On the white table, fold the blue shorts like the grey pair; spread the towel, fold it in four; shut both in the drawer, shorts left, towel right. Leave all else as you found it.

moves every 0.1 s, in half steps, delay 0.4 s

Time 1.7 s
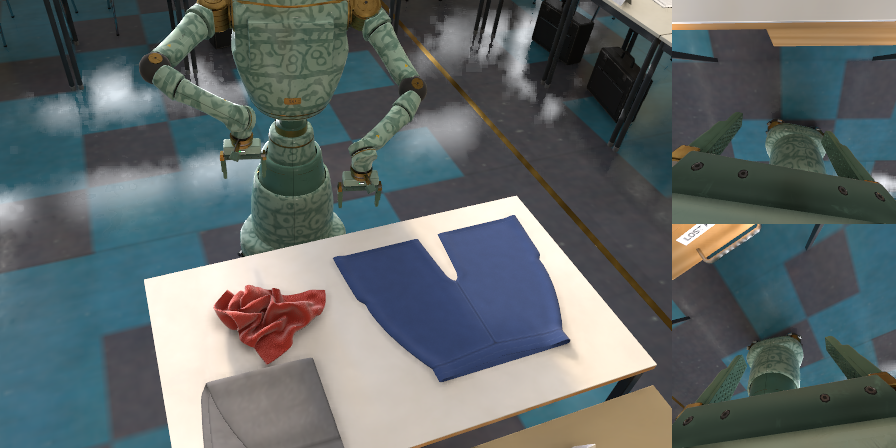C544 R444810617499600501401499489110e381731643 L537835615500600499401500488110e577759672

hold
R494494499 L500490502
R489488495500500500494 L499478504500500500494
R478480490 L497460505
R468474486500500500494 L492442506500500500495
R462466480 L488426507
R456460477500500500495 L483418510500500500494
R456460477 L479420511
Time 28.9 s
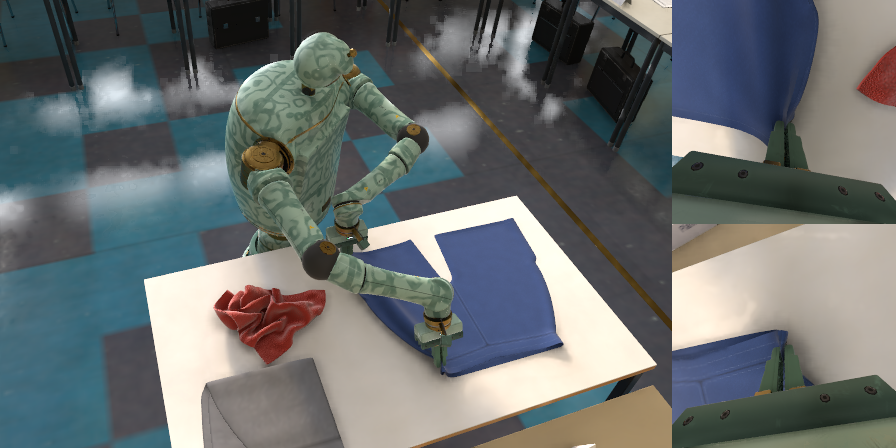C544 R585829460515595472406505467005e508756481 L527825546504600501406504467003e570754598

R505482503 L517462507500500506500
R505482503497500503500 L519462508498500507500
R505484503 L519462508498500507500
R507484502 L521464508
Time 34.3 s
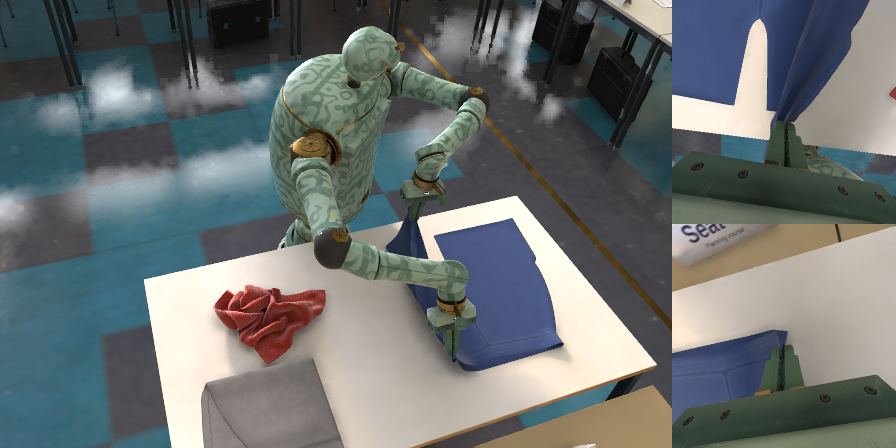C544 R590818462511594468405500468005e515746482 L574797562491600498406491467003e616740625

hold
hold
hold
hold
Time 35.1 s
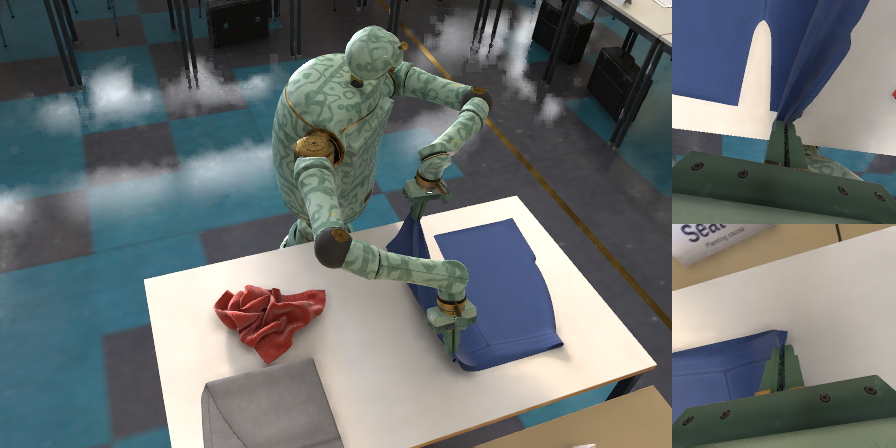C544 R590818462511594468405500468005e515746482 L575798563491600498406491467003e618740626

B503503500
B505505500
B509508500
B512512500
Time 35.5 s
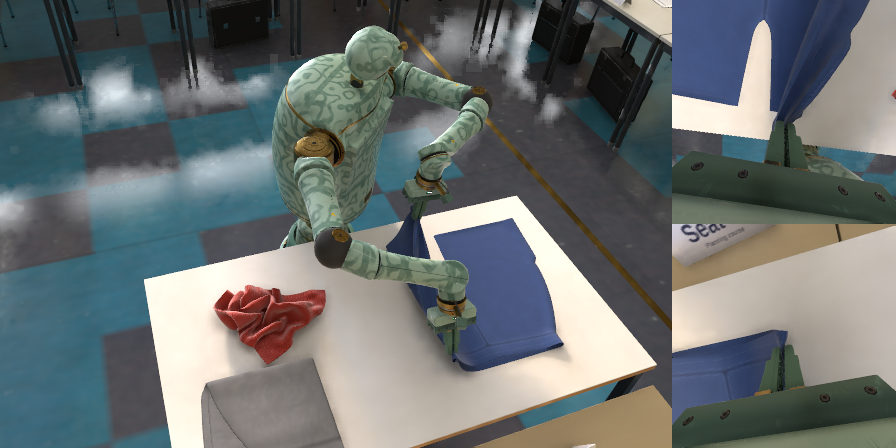C544 R590818462511594468405500468005e515746482 L575798563491600498406491467003e618740626

B515515500
B517517500
B520519500
B522521500
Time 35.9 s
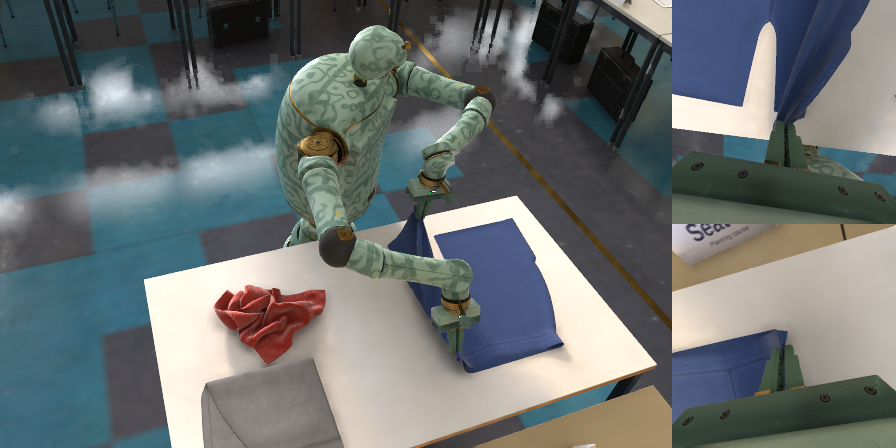C544 R594818463511594468405500468005e518746483 L579797564491600498406491467003e621740627

B523523500
B524524500
B525525499
B526525499
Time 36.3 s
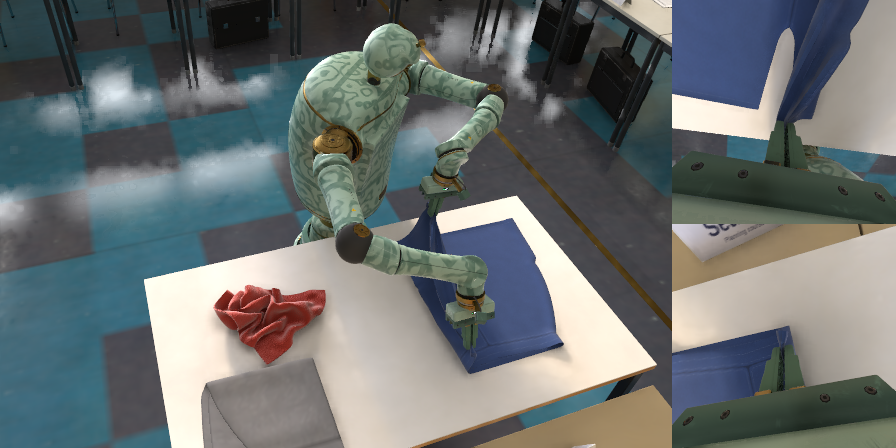C544 R604818467511594468405500468005e527746486 L589797568491600498406491467003e630740630

B526525500
B525524500
B524523500
B523522500
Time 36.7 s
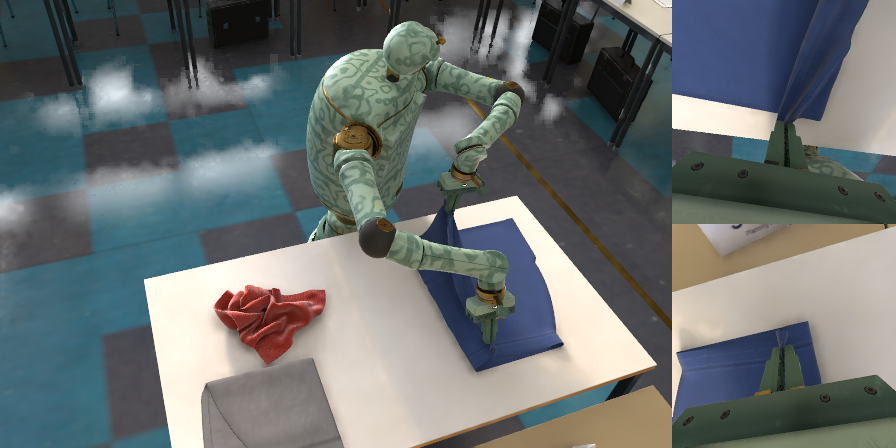C544 R617818472511594468405500468005e540746491 L603798572491600498406491468003e643740635

B521520500
B518518500
B516516500
B513513500
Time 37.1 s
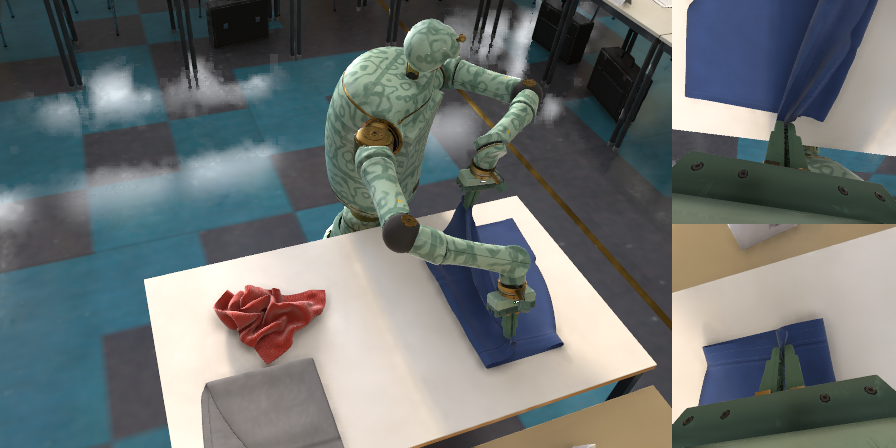C544 R631818476511594468405500468005e554746496 L616798577491600498406491467003e657740639

B510510500
B507507500
B504504500
hold
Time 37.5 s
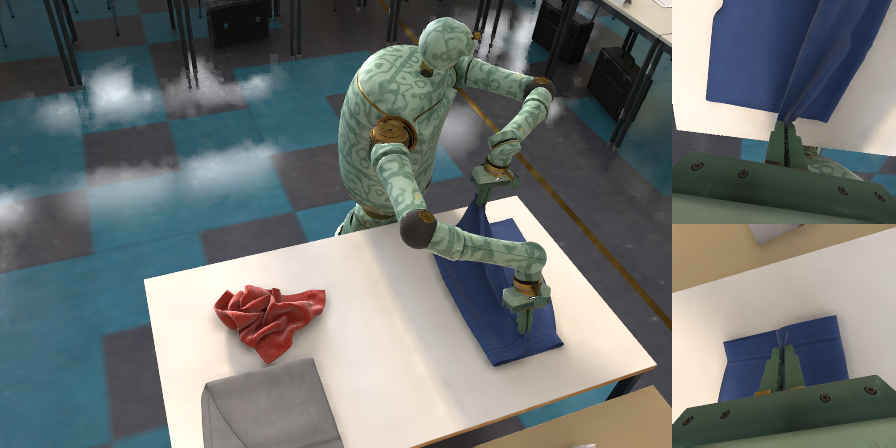C544 R641818480511594468405500468005e564746499 L626798580491600498406491468003e668740643

hold
hold
hold
hold
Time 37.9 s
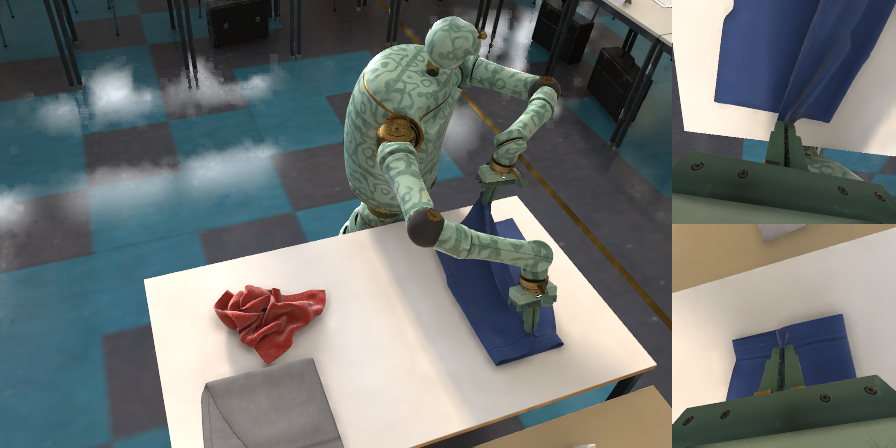C544 R644818481511594468405500468005e569746501 L630798581491600498406491467003e672740645

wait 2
R503498501499500503500 L505500503499500503500
R506498504497500505500 L513500506499500504500
R511498507498500507500 L522502510498500507500
R513498506497500509500 L529504512497500509500
R515500508495500510500 L534508514495500512500
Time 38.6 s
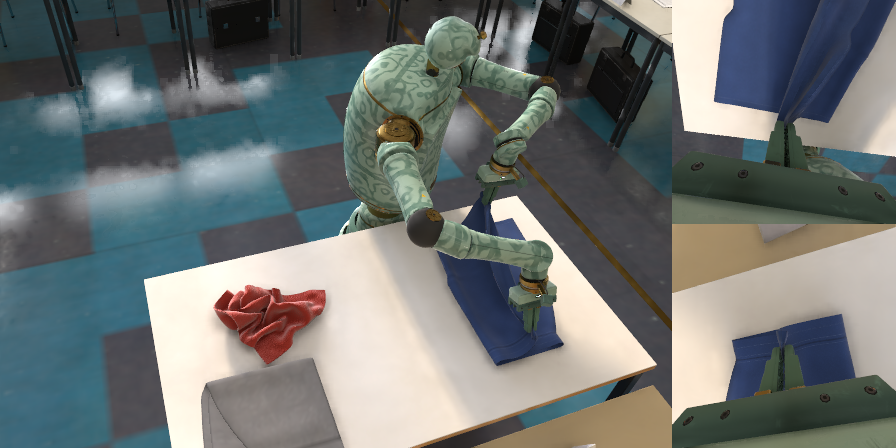C544 R644818481511594468405500468005e569746501 L630798581491600498406491467003e672740645

R518500509494500513500 L536510516494500514500
R518500509494500514500 L536512514494500514500
R516498510494500514500 L533516512494500514500
R513500508494500514500 L529518512494500514500
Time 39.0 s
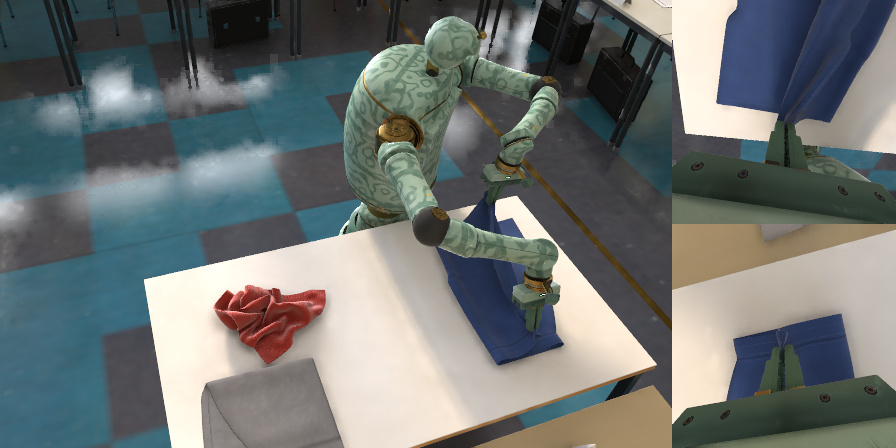C544 R646818482506594467406495468005e573746502 L634798583486599496406486468003e675742649

R513500506495500512500 L527518512494500514500
R513502506496500514500 L526520510495498516500
R513504506494500514500 L524524509493498519500
R513508506494500514500 L520530510493500519500
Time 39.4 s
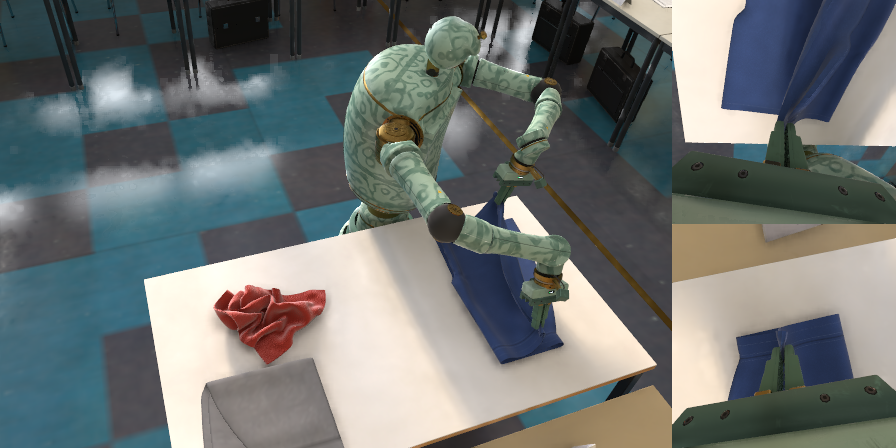C544 R650818484497593463406485468005e582745505 L642801586476597492408475469003e679749658

R510510505494500514500 L520534510493500519500
R508512506494500514500 L518536509493500519500
R508514506494500514500 L515538508493500519500
R508514506494500514500 L514538506493500519500
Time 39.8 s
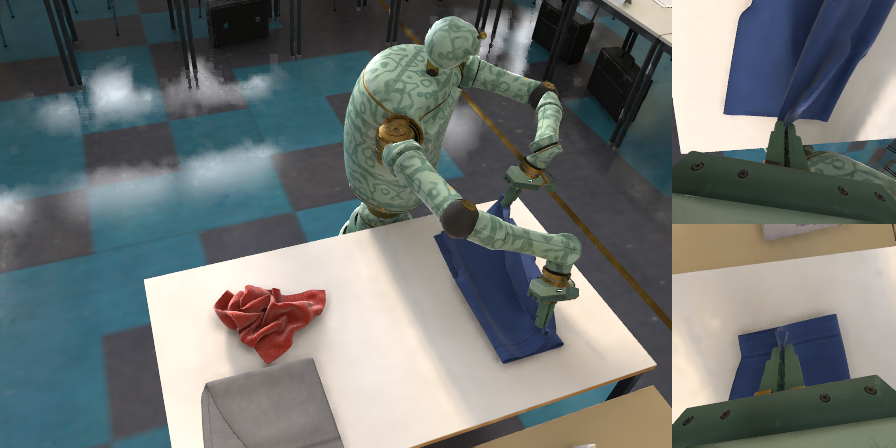C544 R653819485488591460409474469005e591745509 L647806588465593488412463469003e681757665

R508514506494498514500 L514538506493500517500
R506514504495498516500 L513538506495500516500
R506514504495500516500 L510538505494500514500
R506514504494500514500 L508534504495500512500
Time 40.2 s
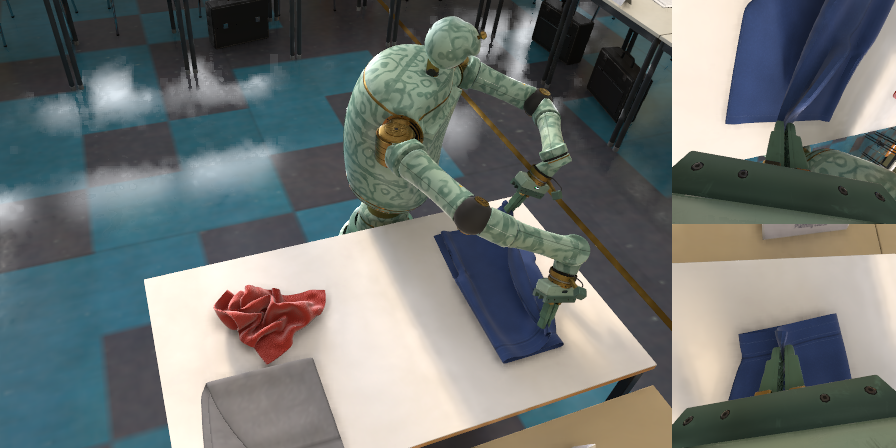C544 R655821486479588457412464470005e599747514 L651814589452586484418449472003e680767671

R506512505494500513500 L507530502497500511500
R501508504495500510500 L505522503499500509500
R501504504498500507500 L503516501497500505500
hold
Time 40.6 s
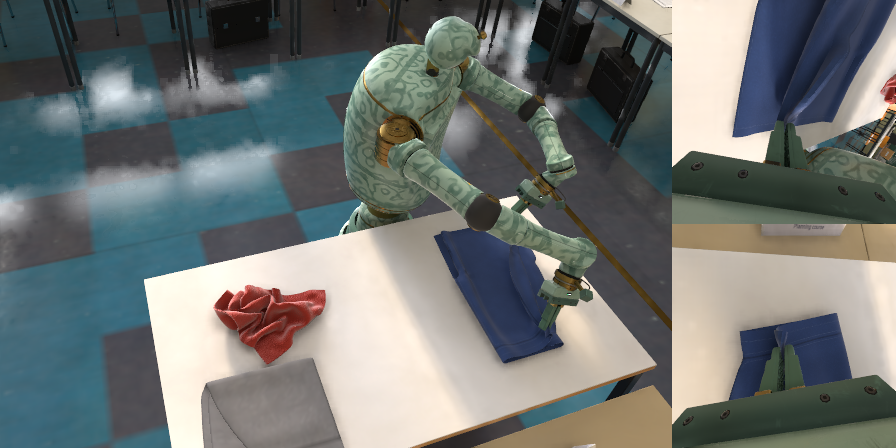C544 R656825487469583454417453471004e607750520 L654822590442579480425439474003e677774673

hold
R498500501
hold
L499500503
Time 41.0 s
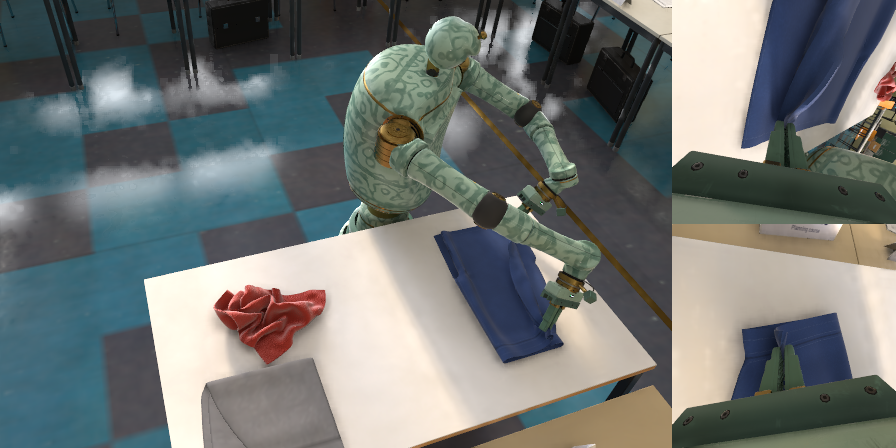C544 R658827487463579451420446473004e613754526 L656827591437575479429434476003e676778673

hold
hold
R497500499
hold
R498498501
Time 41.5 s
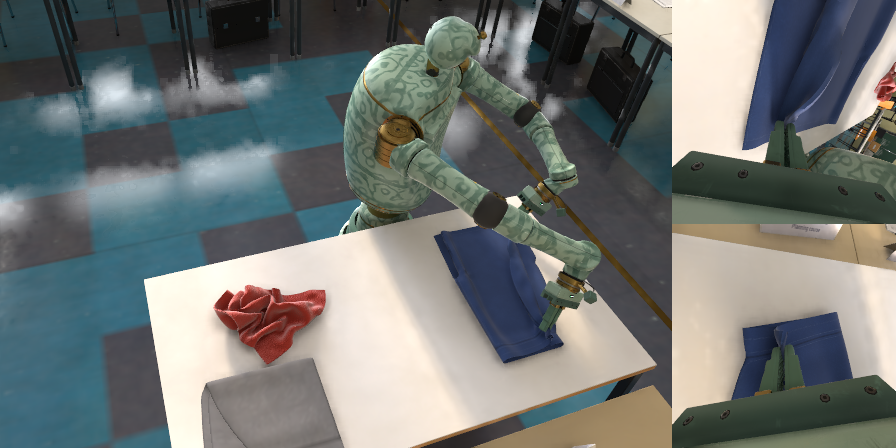C544 R658827487463579451421446473004e613754526 L656827591437575478429434476003e675779673

hold
hold
hold
hold
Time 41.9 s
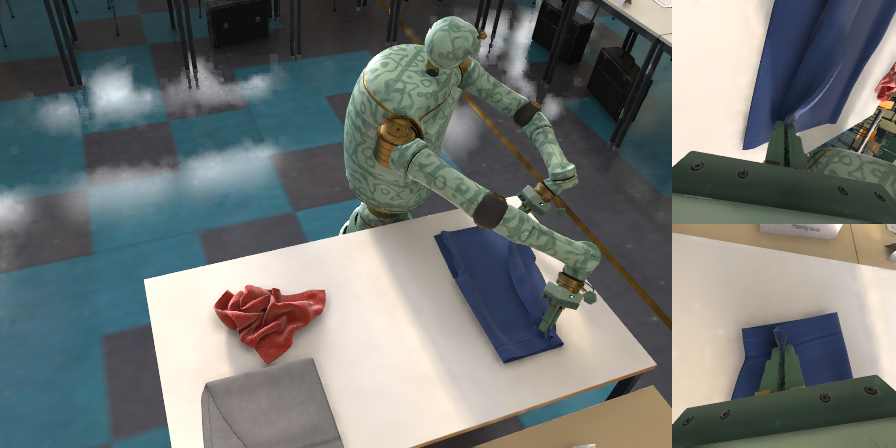C544 R657827487463579451421446473004e613754526 L656828591437575478429434476003e675779673

R498500501500500500510 L498498501500500500510
R498500501500500500505 L498498501500500500507
hold
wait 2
R500498500500500500494
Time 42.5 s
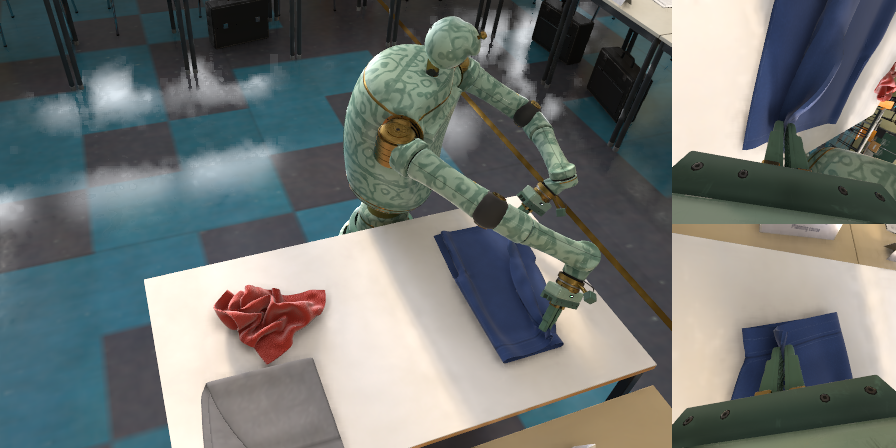C544 R657827487463579451420446473010e613754526 L656828591437575478429434476013e675779673

hold
hold
R498498501500500500510 L500500500500500500509
hold
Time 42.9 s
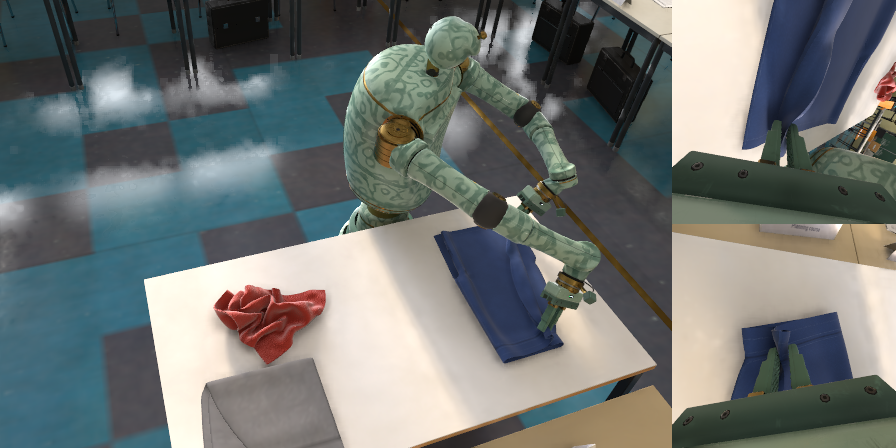C544 R657827487463579451421446473012e613754526 L656827591437575478429433476010e675779673

hold
hold
hold
hold
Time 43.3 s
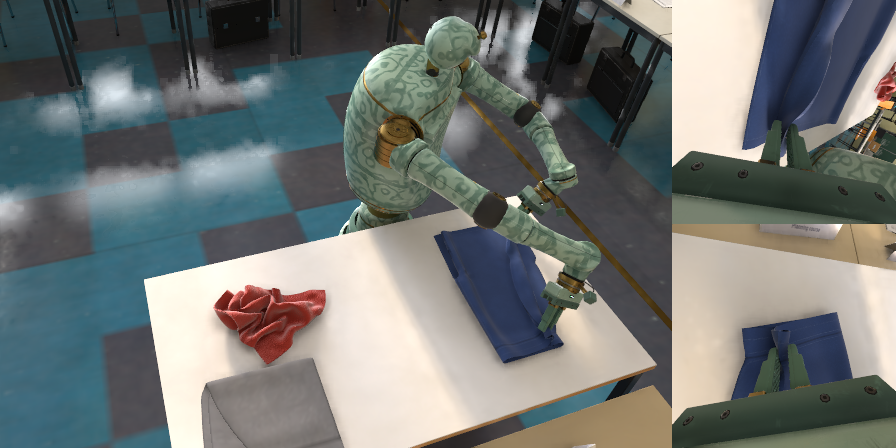C544 R657827487463579451421446473018e613754526 L656828591437575478429433476018e675779673

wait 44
R501498502499500498503 L501496502
R503494503501500496500 L503494501501500497500
R508492504502500493500 L508494504502500493504
R510492505505500488500 L510496505503500491500
R515492508505500484506 L517496507505500488508
R519492507507500481500 L521496508504500486500
R523494507507500481503 L524496509504500486504
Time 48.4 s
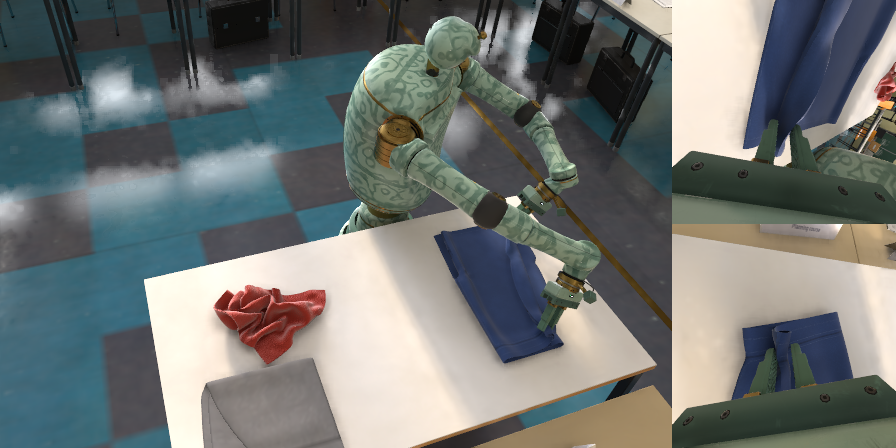C544 R658827487464580451420447473021e612753526 L656827591438575479429434475019e676778673

R526494509508500481500 L526496509506500486500
R529492512508500479500 L530496509506500486500
R533490512506500479500 L533496511504500486500
R538490513506500479503 L536494514504500486503
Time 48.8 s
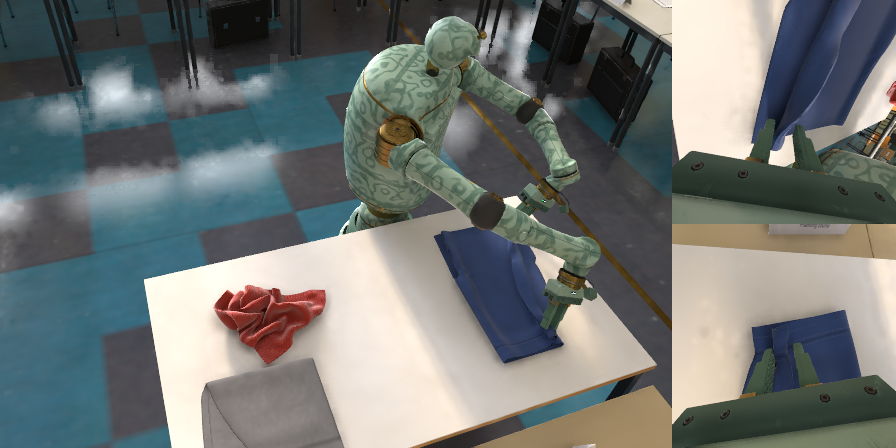C544 R661825489473585454415457471027e609751523 L659826592444581481424441474027e677776674

R540490514508500481500 L538490513504500486500
R536486514508500481500 L535490512506500486500
R529484512506500479500 L531488511506500486500
R519480507507500481505 L523486512504500486504
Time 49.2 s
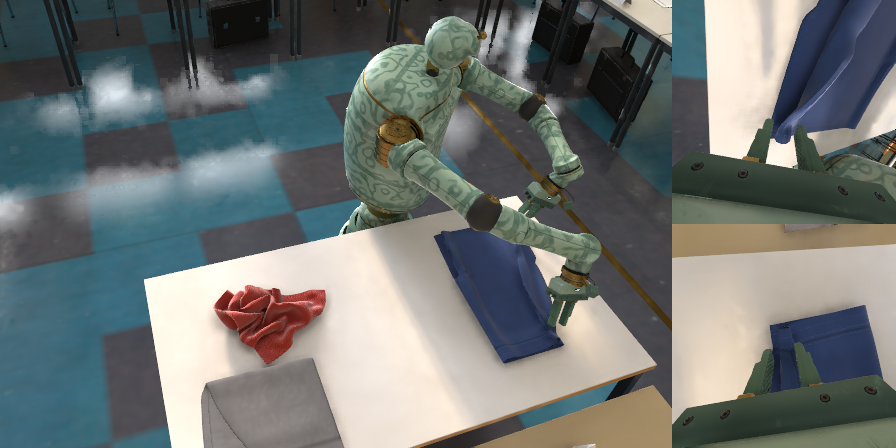C544 R667824491485590459409471469030e607751520 L666826594452586484418450472031e678772674

R508478504509500489500 L514482512505500488500
R501474502508500493503 L509480514505500488503
R495472497508500498500 L506474513505500488500
R491466497508500498503 L506466513503500491503
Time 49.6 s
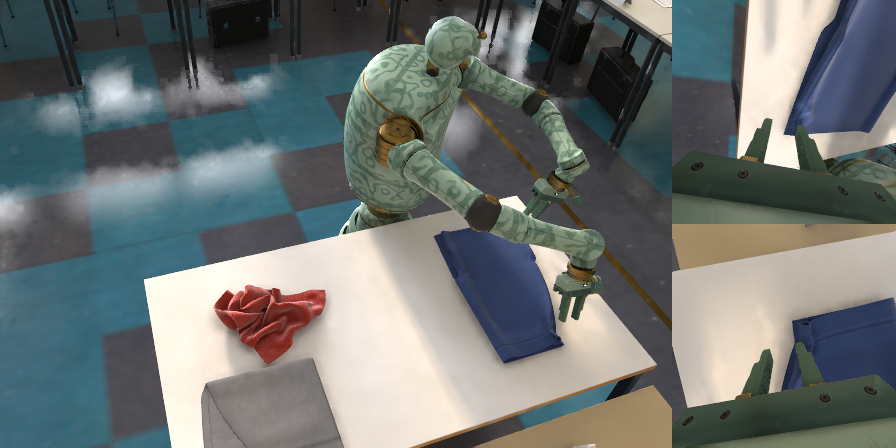C544 R675822493498593463406486468033e606750520 L673824597461591487414459470034e680768675

R487460494510500497500 L506460513503500491500
R483456493510500499503 L504458513505500488503
R478454490508500499500 L502454514505500488500
R474454490508500499500 L502452514503500491500
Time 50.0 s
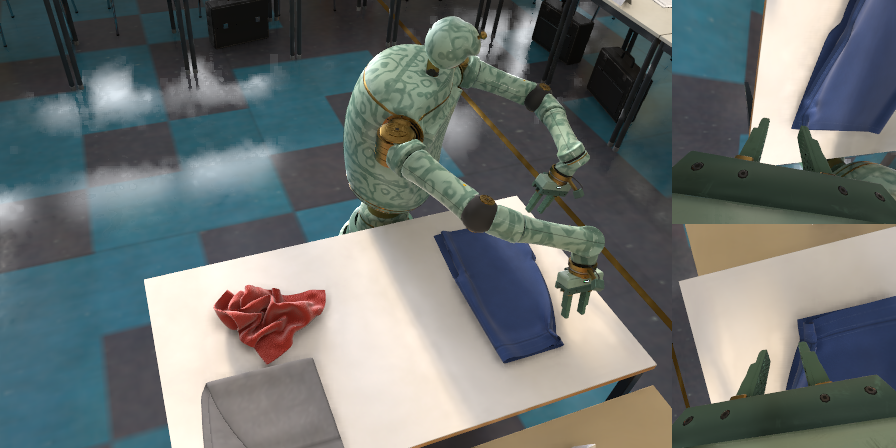C544 R676817494504595469406493468041e603748517 L676820599470595489410468469041e681764677

R473456488508500498500 L502454514504500492500
R475462489506500498503 L502462512504500492504
R481470492504500499500 L501470508
R486482496504500501500 L499482504501500497500
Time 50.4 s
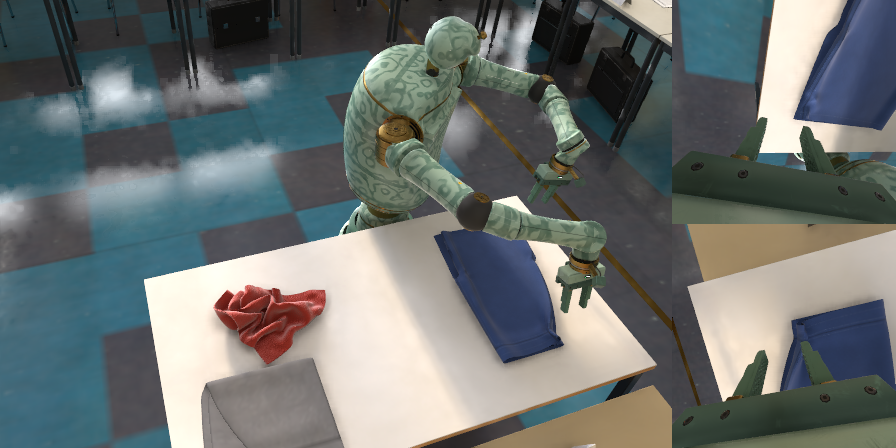C544 R672808492505597475406497467047e599743513 L677811602478597492408476468047e683757678

R493492498 L499492503
hold
hold
hold
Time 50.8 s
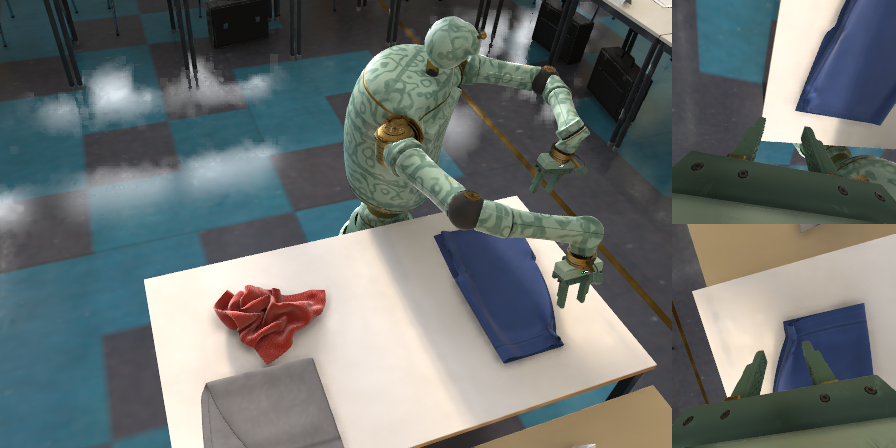C544 R668800490507598479406500467050e592739510 L678803604483598494407482467051e684750680

R497500499500506500500
R495500497502510499500
R490502495502516499500
R487504492504522499500
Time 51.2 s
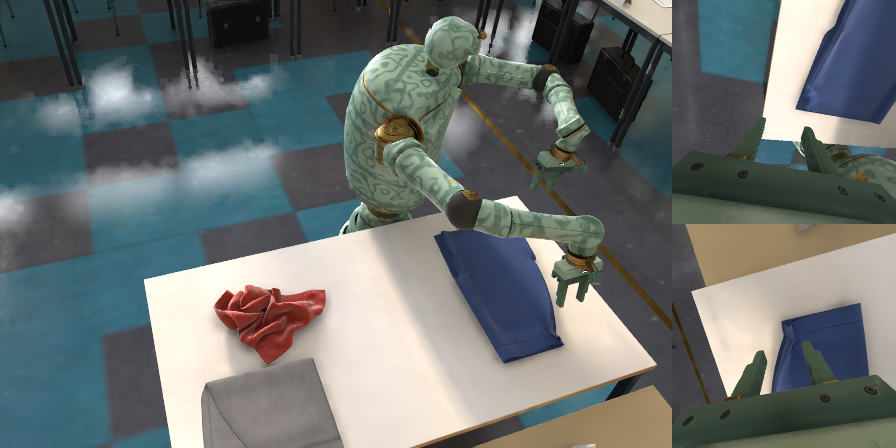C544 R667799490506598481406500467050e592739509 L678802604483598494407482467051e684750680

R484508490506528498500
R482510491505530496503
R482510491505532496500
R484510490506532498500
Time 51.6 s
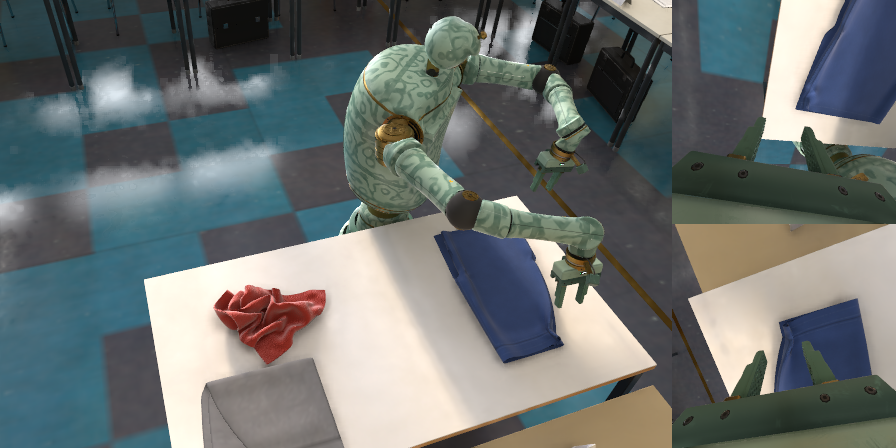C544 R666800489505598481403500476050e592739509 L678802604483598494407482467051e684750680

R484514490506532498500
R484516490506532498500
R484514490506532498500
R484514490506532498500
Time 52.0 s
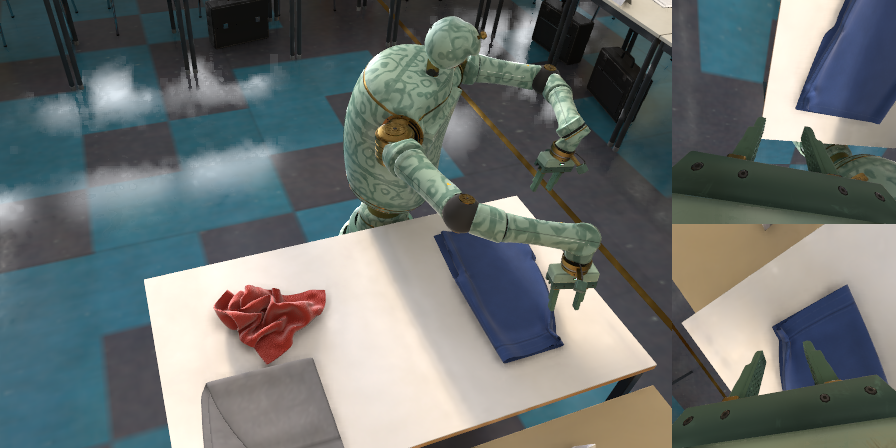C544 R662802486503599484400503498053e590740508 L677802604483598494407482468051e684750680

R485518492506532498500
R487518492507532496500
R487518492507532496500
R487520494506532498500
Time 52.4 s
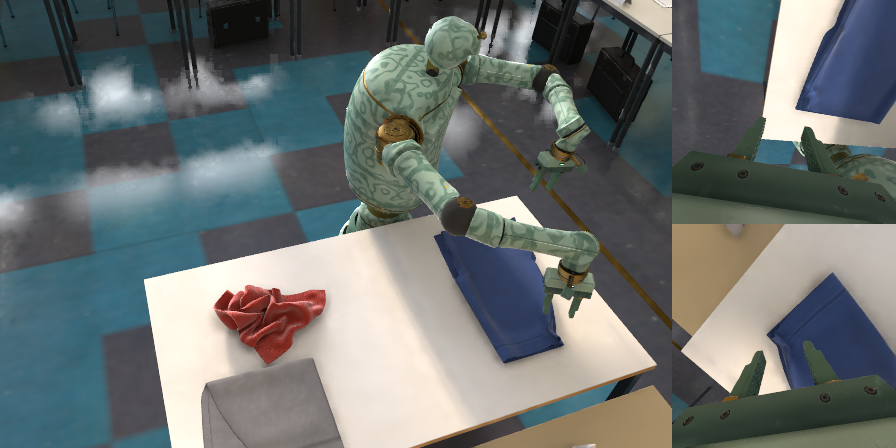C544 R659805484501599488402504522053e589743507 L677802604483598494407482467051e684750680

R487520494506532498500
R487520494506532498500
R487520494506532498500
R487520494506532498500
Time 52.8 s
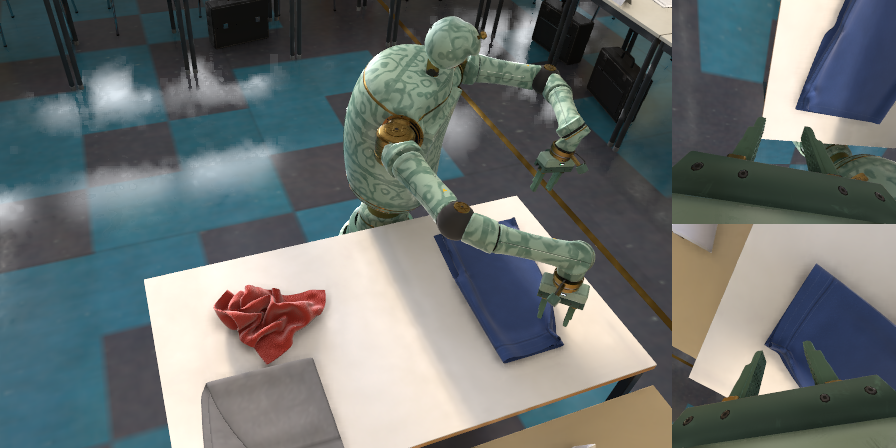C544 R656810483501600492410504544053e587745507 L677802604483598494407482467051e684750680

R487522494506532500500
R490524495505532503500
R491528497505532503500
R490528495505532503500
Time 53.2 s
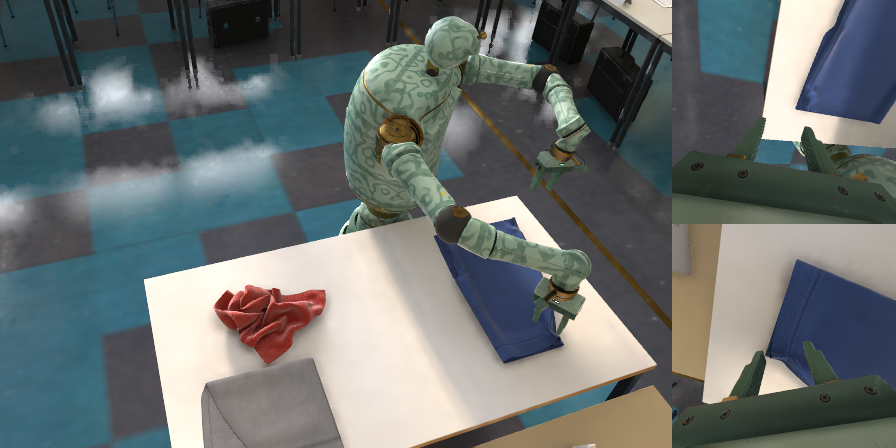C544 R654814481500600496423503564053e586748506 L677802604483598494407482467051e684750680

R488530495507532502500
R491532497507532502500
R491530497505528503500
R493526498503524501500
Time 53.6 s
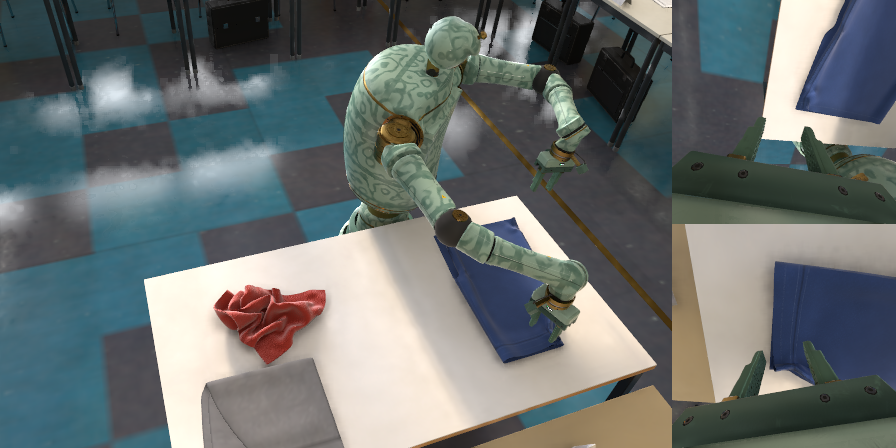C544 R652820480499600500441499581053e587751507 L678802604483598494407482467051e684750680

R495520497503518501500
R496514499503514501500
hold
hold
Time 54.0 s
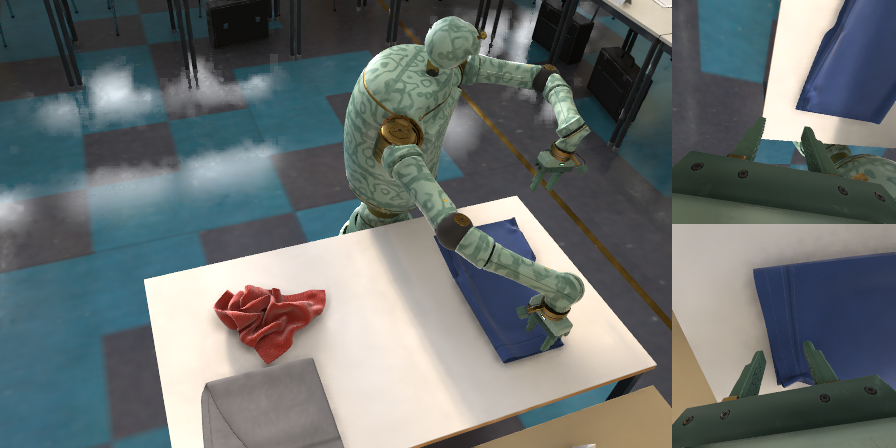C544 R650826479497600505460494591053e588755508 L678802604483598494407482467051e684750680

hold
hold
R500500500
R500506500
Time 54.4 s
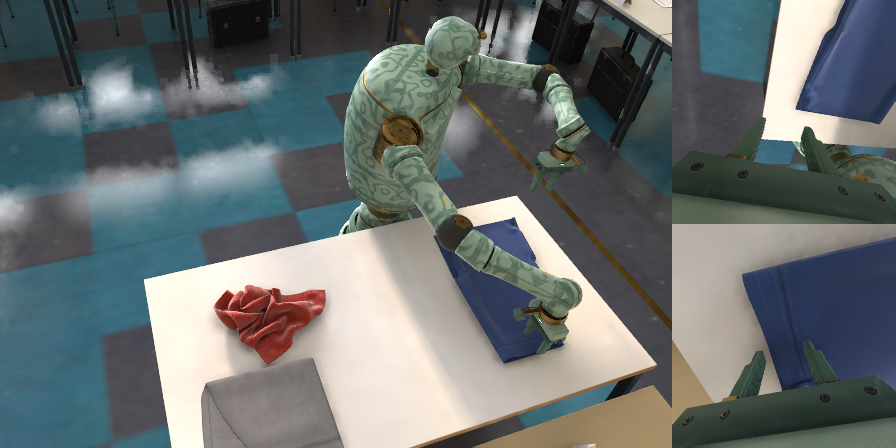C544 R649829479497600507468493594053e589757509 L678802604483598494407482467051e684750680

R500512500502500499500
R499514498
R499514498
R500514500502500499500
R500514500
R500510500
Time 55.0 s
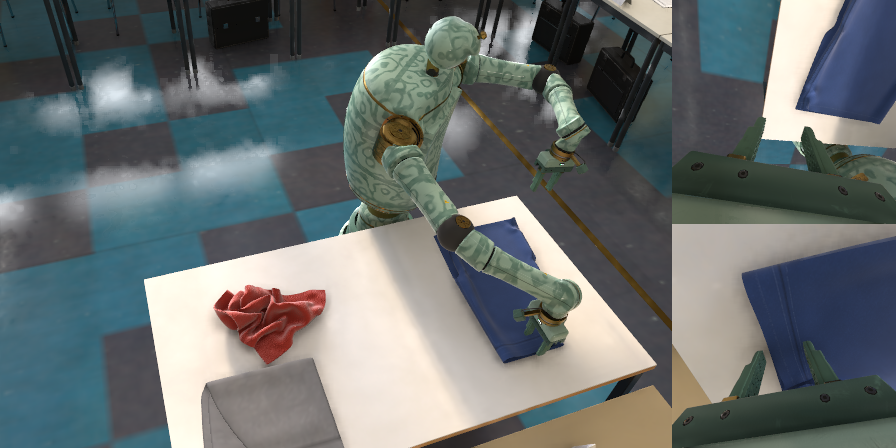C544 R650830479497600507468492594053e590758509 L677802604483598494407482467051e684750680

R500506500
R500506500
hold
hold
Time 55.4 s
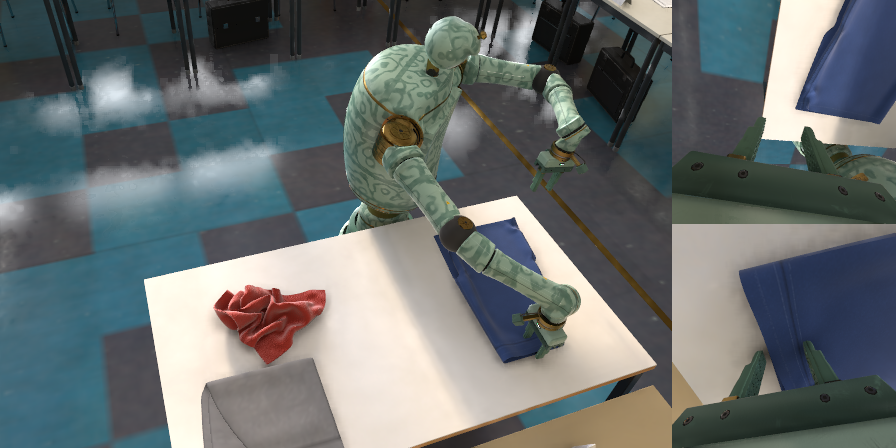C544 R650834478497600508468491594053e592760511 L677802604483598494407482467051e684750680

hold
R500506500
hold
hold
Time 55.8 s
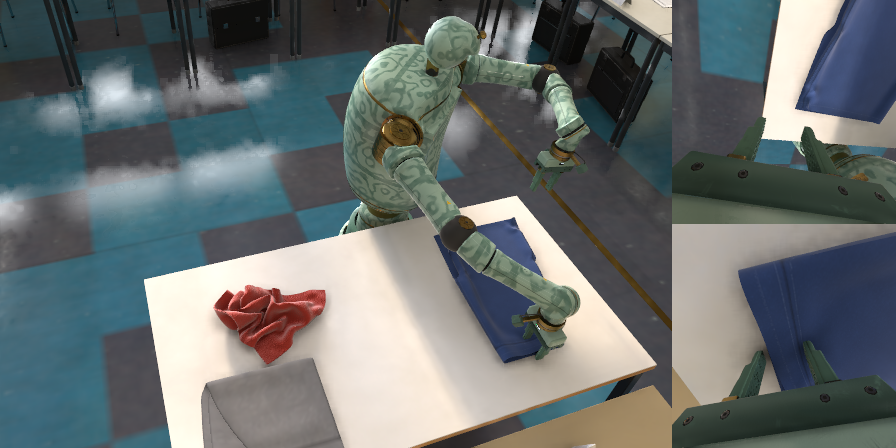C544 R650834478497600509468491594053e592761511 L677802604483598494407482468051e684750680

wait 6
R498506501500500500497
R499506503
R497506503503500501495
R497506505
R497506505503500501493
hold
R497506505503500501497
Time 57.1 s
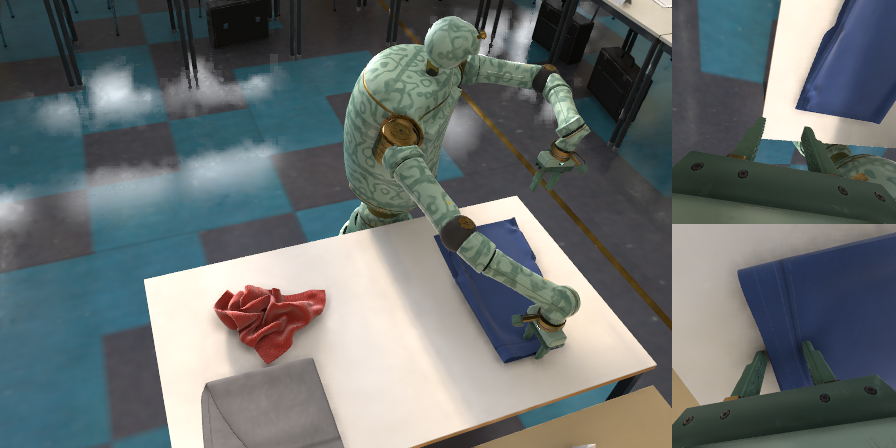C544 R650834479497600509468491594050e592760511 L677802604483598494407482467051e684750680

hold
R497506505503500501494
R496506508
R496506506503500501495
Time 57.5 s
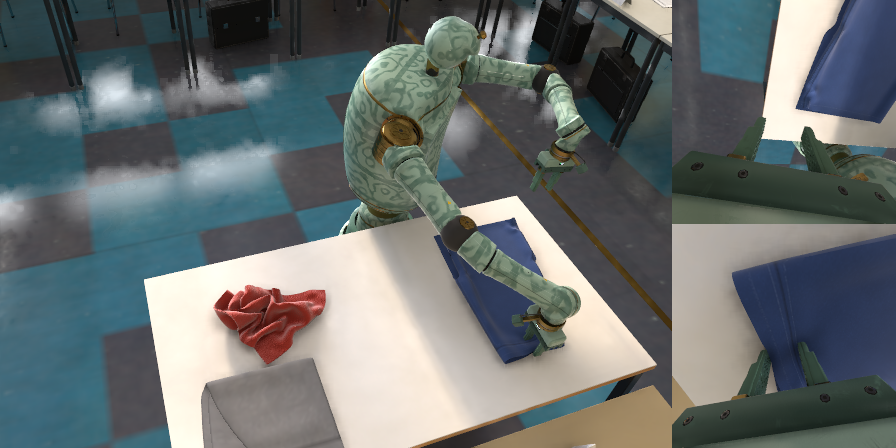C544 R649834479497599511468489594039e593761511 L677802604483598494407482467051e684750680

R496506506
R497506505503500501496
R497506505
R497508505503500501494
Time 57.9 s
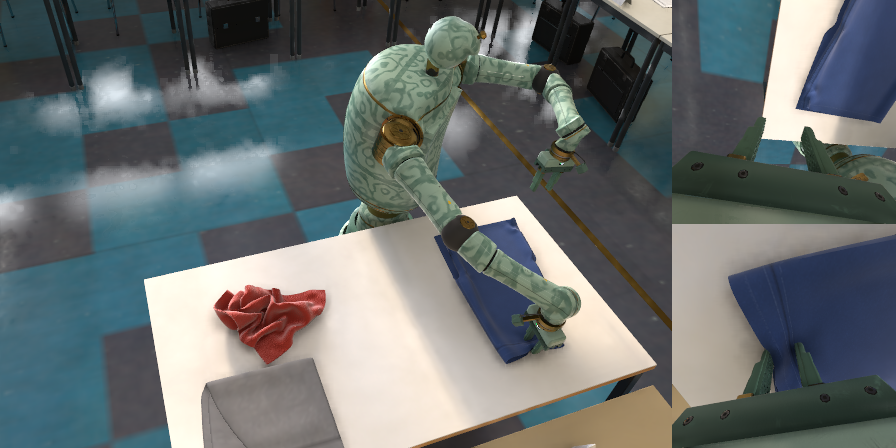C544 R649834480496599513468487594030e593761511 L677802604483598494407482468051e684750680

R496506506
R497506505503500501494
R497506503
R497508505503498501494
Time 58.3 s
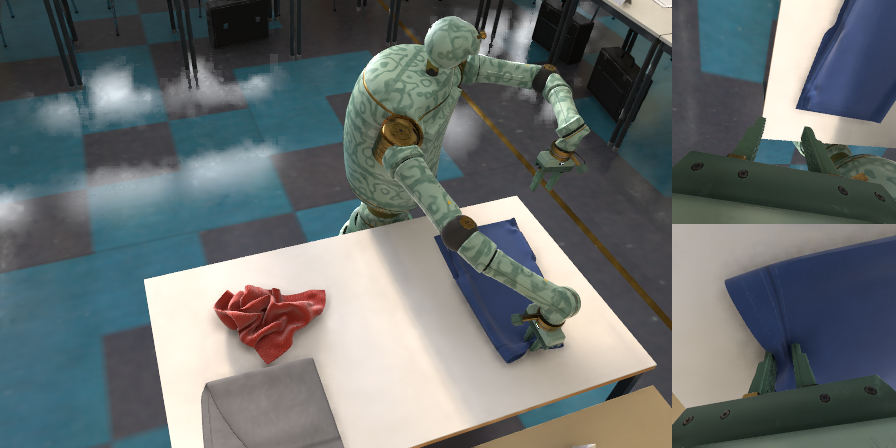C544 R649834481496599514468485594022e593761512 L677802604483598494407482468051e684750680

R496506506503498501500
R496506506503500501496
R496508506503500501500
R496508506503500501500
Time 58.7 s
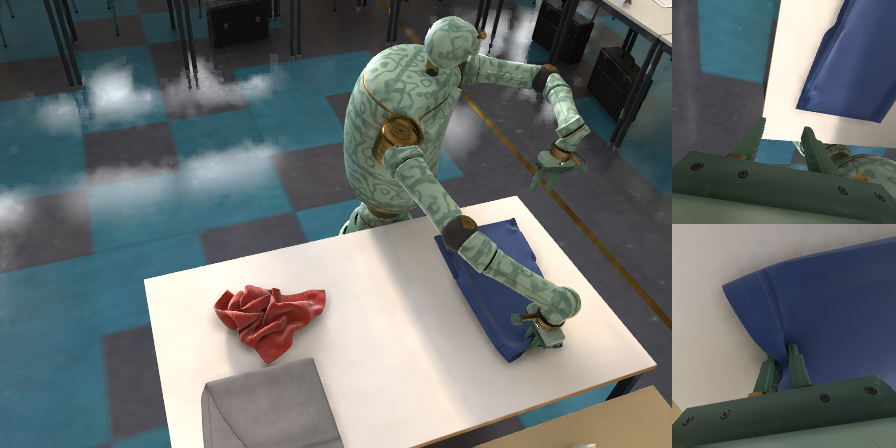C544 R648834482495599516468483593014e593761512 L677802604483598494407482468051e684750680

R496506508503500503500
hold
hold
hold
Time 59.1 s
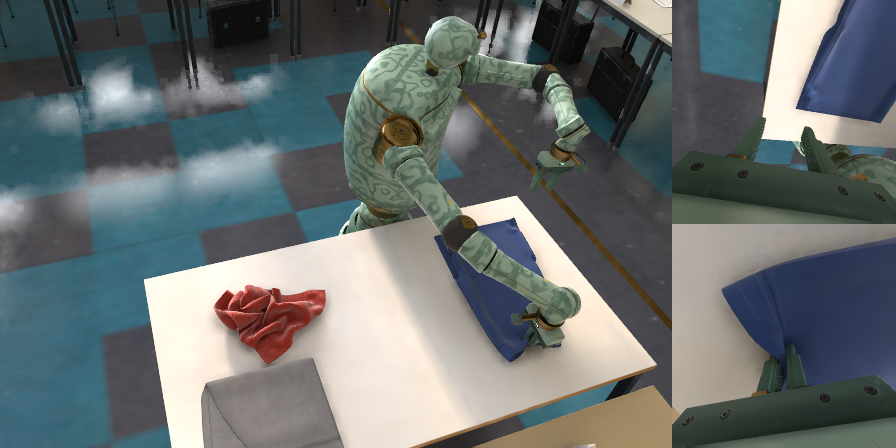C544 R648834483495598518468481593008e593761512 L677802604483598494407482468051e684750680

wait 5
R497498503
R497490505
R496478506498500501500
R494468508497500499500
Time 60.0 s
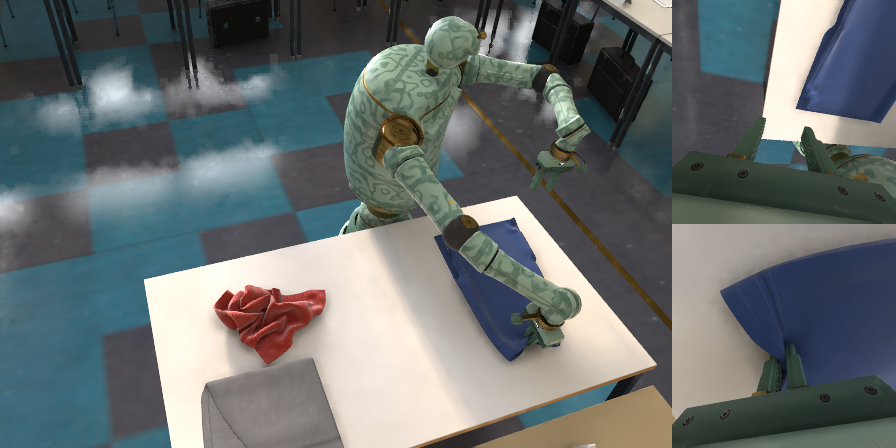C544 R648834484494598520468479593008e594761512 L677802604483598494407482468051e684750680

R494458513497500499500
R493454517496500499500
R492452519493500498500
R491454524493500498500
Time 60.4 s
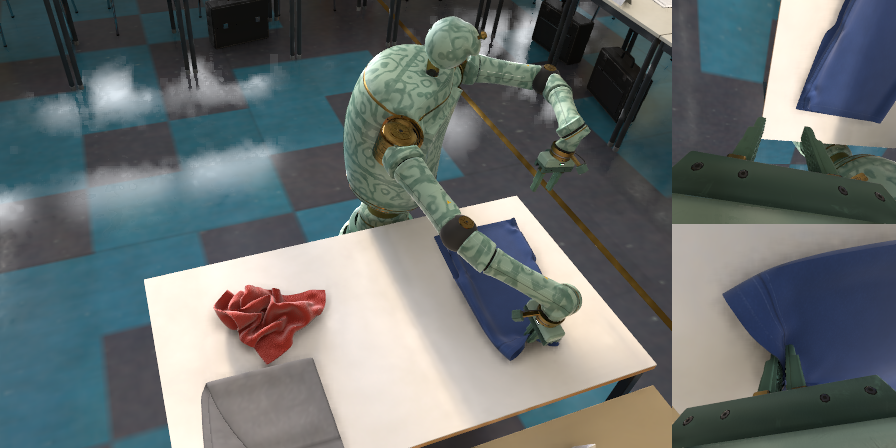C544 R648831484493598519468480593007e592759511 L678802604483598494407482467051e684750680

R488456527495500497500
R489460531495500497500
R488462533493500498500
R488466533493500498500
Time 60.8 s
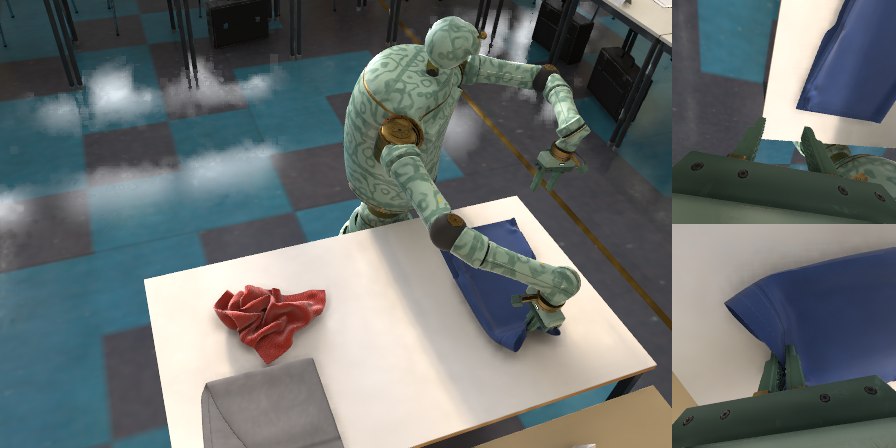C544 R646821488495599515468484593007e584754506 L678802604483598494407482467051e684750680

R486470534493500498500
R488472535493500498500
R487472538492500496500
R485474538491500497500
